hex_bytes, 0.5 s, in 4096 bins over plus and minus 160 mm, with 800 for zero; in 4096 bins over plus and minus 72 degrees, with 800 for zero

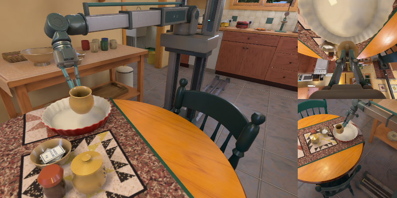R -252 257 555, 34 83 -45, 79 0 61, 7. Camera 1155, 2 47 88, 100 -4 0

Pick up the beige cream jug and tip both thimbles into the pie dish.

82B8057F67E2A507B7FF6
